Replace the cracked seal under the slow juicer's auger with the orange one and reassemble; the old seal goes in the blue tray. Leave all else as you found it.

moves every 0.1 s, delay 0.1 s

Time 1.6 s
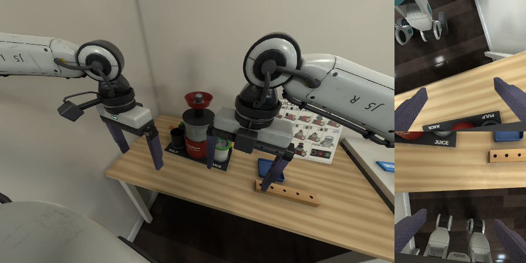C539 R524579300500600500589500454128e587532265 L457582318500600500411500546128e386507293

hold
B500500495
B500500482
B500500466
L501500500 B500500451
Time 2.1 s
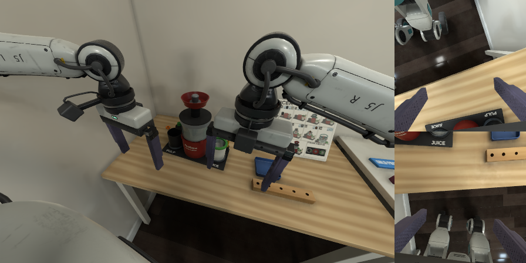C539 R524579300500600500589500454128e586532266 L457582318500600500411500546128e385507291

R502500500 L502500500 B500500441
B500500437
B500500437
B500500443
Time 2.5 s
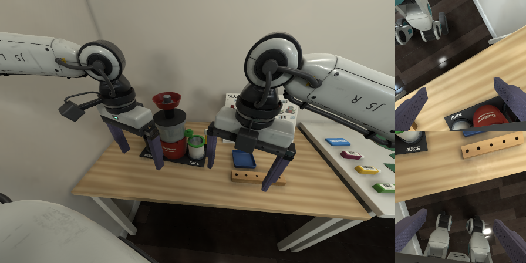C539 R524579300500600500589500454128e587532264 L457582318500600500411500546128e387507293

B500500454
B500500468
R499500500 L499500500 B500500484
R498500500 L498500500 B504500501
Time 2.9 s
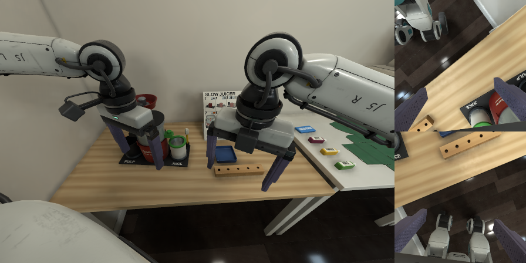C539 R524579300500600500589500454128e587532265 L457582318500600500411500546128e386507293

B514500517
B527501531
L500501502 B539502544
R500501502 B548502554
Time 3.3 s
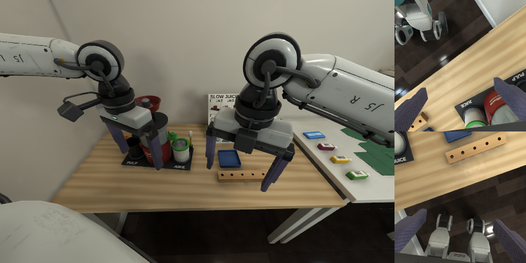C539 R523579300500600500589500454128e586532261 L457582318500600500411500546128e387507293

B555503562
B560504568
B562504570
B560504569
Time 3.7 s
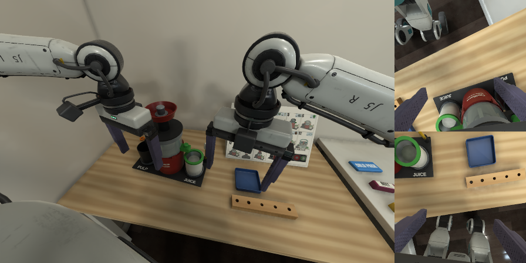C539 R523579300500600500589500454128e586532259 L457582318500600500411500546128e386508292

L499500499 B556503564
B550503557
B542502548
L500500500 B532501537
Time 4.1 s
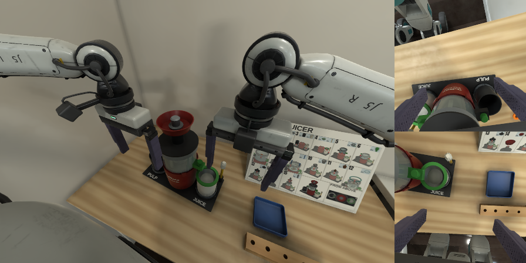C539 R523579300500600500589500454128e586532261 L456582318500600500411500546128e386508292

B520501523
B507500509
R500499498 L500499499
hold
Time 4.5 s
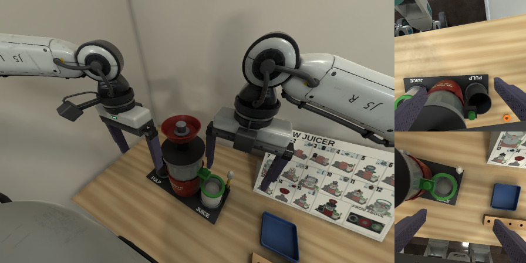C539 R523579300500600500589500455128e586532265 L457582318500600500411500546128e386507293

R501500500
hold
hold
hold
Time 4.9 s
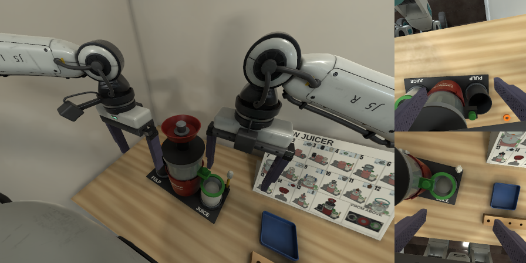C539 R524579300500600500589500454128e587532265 L457582318500600500411500546128e386507293

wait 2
L499499501
L497498503500499500500
L496498504501498499500e496502496
L495498505501497499500e495501494
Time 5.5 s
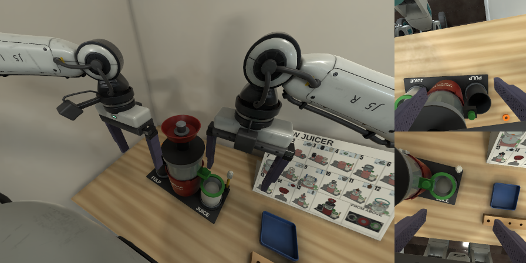C539 R524579300500600500589500454128e587532265 L456582318500600500411500545128e386508293

L493497505501497499500e496502494
L492496506501497499500e494503493
L491496508501496499500e494503493
L489496508501496499500e493506493
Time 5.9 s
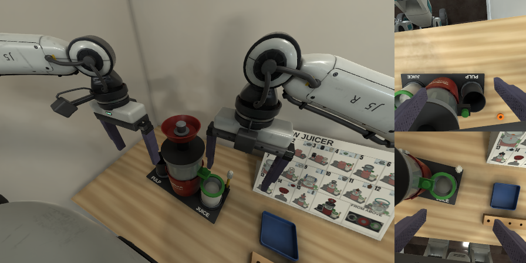C539 R524579300500600500589500454128e587532265 L453580321502600502409501541128e383509290

L489495508501496499500e492506492
L488495508501496498500e492507491
L488496508500495498500e492508492
L487497508500495498500e492510493
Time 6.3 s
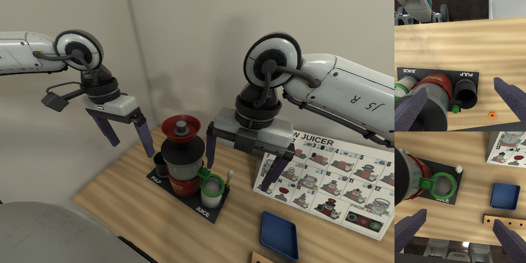C539 R524579300500600500589500454128e587532265 L448578325505600503406503535128e379512286

L488497508500496497500e492512493
L488497508500496497500
L488498507500496497500
L489499507500496497500e494515496
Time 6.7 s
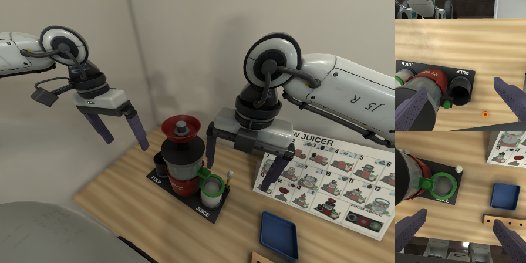C539 R524579300500600500589500454128e587532265 L443577328509599503404508528128e376518283

L490500506499497497500e494518498
L492501506498498497500e495518500
L493501506498499497500e497517502
L495501506499499497500e497518502
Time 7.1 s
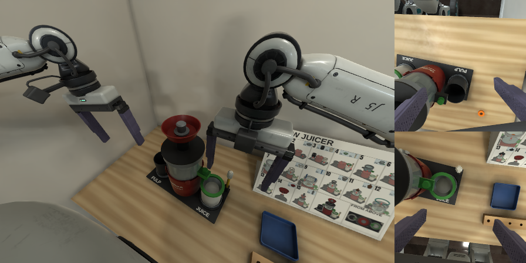C539 R524579300500600500589500454128e587532265 L438577332516599502404515523128e373527281

L496502506499500497500e499517504
L498502507498501497500e500518507
L499502506498501497500e502516509
L501501507499502498500e502513509
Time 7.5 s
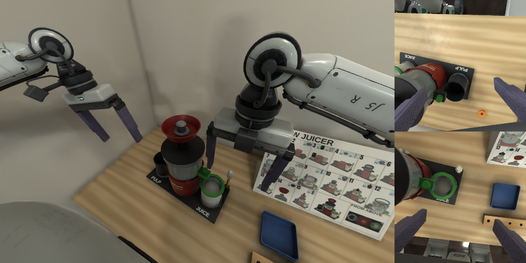C539 R524579300500600500589500454128e587532265 L437577334521598499405521523128e372534284

L501500507499502499500e503510510
L502500507499503499500e504508511
L503499507499504500500e505507512
L502498507499504501500e507506513
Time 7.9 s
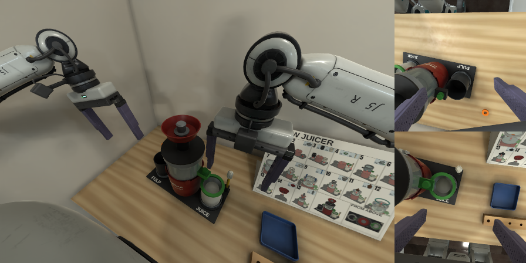C539 R524579300500600500589500454128e587532265 L437577337523597497406523526128e374537287

L502497507500504501500e507503512
L502495507500503502500e507502511
L501494507500503502500e508502513
L500493508500504503500
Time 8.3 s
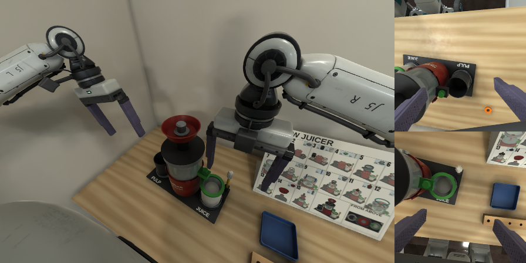C539 R524579300500600500589500455128e587532265 L438576340521598495408522531128e377539293

L499492508501504503500
L499491507501503503500
L497491507501502504500
L496490507501502505500
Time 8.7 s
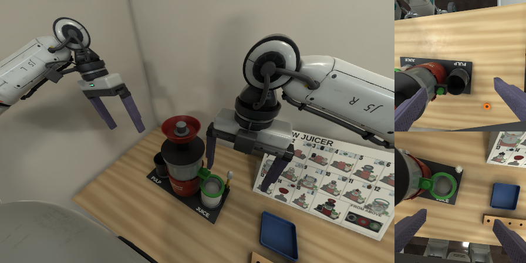C539 R524579300500600500589500454128e587532265 L438573344517598495409518537128e381541299

L496490506502502505500
L495490505502501504500
L494489505501500504500
L494490505501500504500e501481498
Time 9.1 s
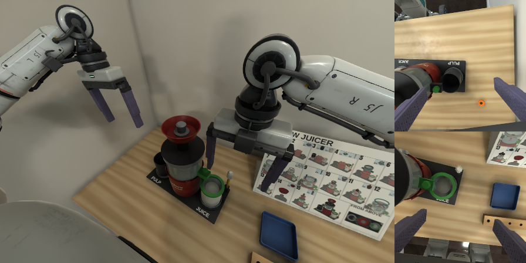C539 R524579300500600500589500454128e587532265 L436568347509600497409510539128e384536302

L494490504502501503500e498472492
L494490503502500503500e499477494
L492489503501500503500e500483496
L493492502501500503500e501491499
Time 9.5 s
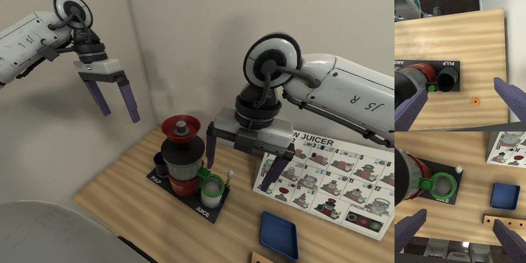C539 R524579300500600500589500454128e587532265 L434563348504600498408505540128e384529301

L495495502e501495500
L497494502501500502500e501496500
L497496501e501496500
L498497501
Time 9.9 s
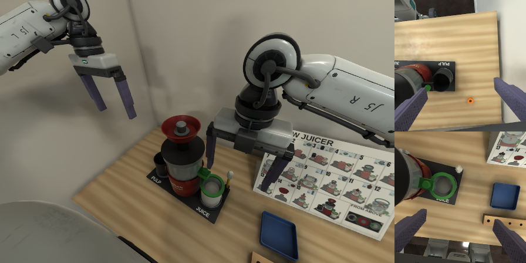C539 R524579300500600500589500454128e587532265 L431560349501600500408501540128e384525300

L499499500500499501500
hold
L500500500500500500500
hold
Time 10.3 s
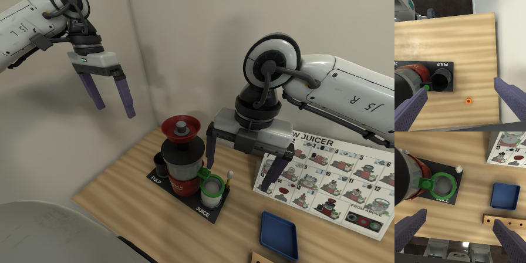C539 R524579300500600500589500454128e587532265 L431560349500600500408500539128e384525300

hold
R498495502502498499500 L501501504500500500460
R495488505504495498500e495484500 L504501509500500500460
R491479508507491497500e492469498 L507503517500500500460
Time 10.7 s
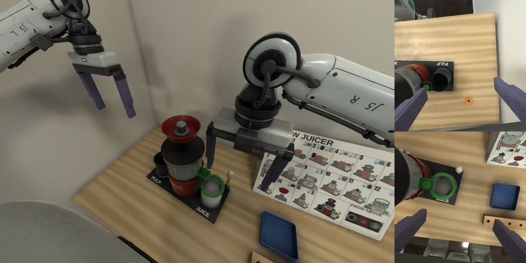C539 R523578300501600501590500456128e586531265 L431560350500600500408500539128e385525301

R488473511509488497500e489462496 L510504524
R485472514511487497500e486468497 L511504528501500500500
R482473516511487497500 L511504527501500500467
R479475517511487497500 L508503520
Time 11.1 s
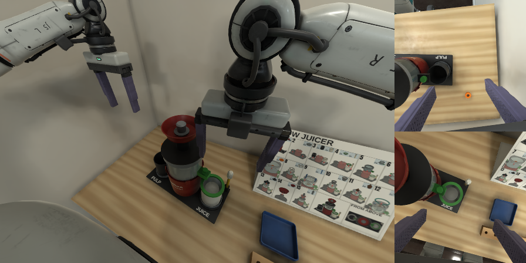C539 R518567305504599515596500471128e582517264 L435561360500600499408500539088e391521306

R477478519512487498500 L505502512
R475482520512487499500
R473486521512487500500 L501500502
R471490522512487500500 L500500501501500500500
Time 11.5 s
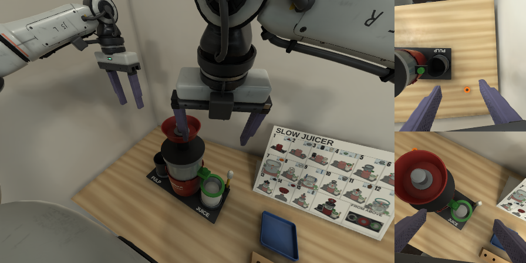C539 R506556315502594535600500494128e572511265 L438562366500600500408500539072e395519309

R470493523512487501500 L500500500
R470496522512487501500
R471498520511488502500
R478499516509491502500
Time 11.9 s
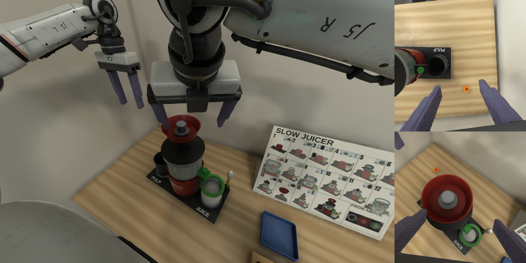C539 R495554323495587549599500512128e568511266 L438562366500600500408500539072e395519309

R486499511506494501500
R493499505503497501500
hold
R500500500
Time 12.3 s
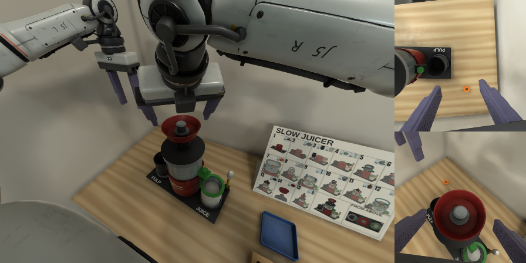C539 R488553328488582555598500522128e566512267 L438562366500600500408500539072e395519309

hold
R500501501
R500504502
R500508505
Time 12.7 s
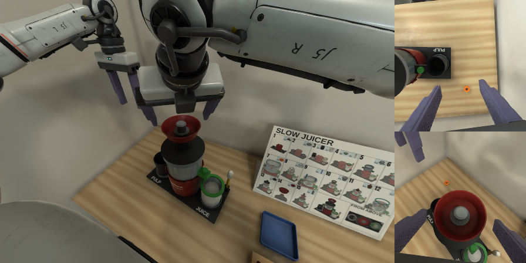C539 R488554329487582556598500522128e566513267 L438562366500600500408500539072e395519309

R499516510
R497523514
R496525515
R497522515
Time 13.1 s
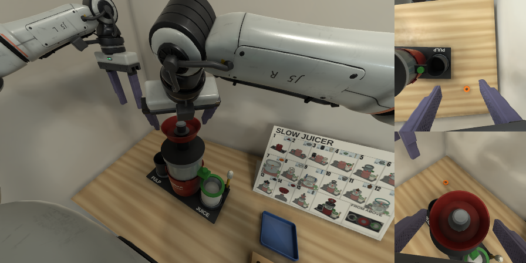C539 R487562334488582556598500522128e565516269 L438562366500600500408500539072e395519309

R498517512
R498513509
R498510506
R499508505
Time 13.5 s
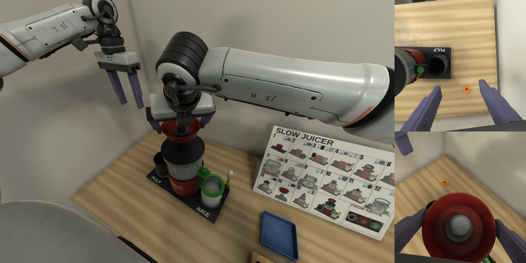C539 R486570339487582556598500522128e562521271 L438562366500600500408500539072e395519309

R500504503
R500501501
hold
R500500500500499500488
hold
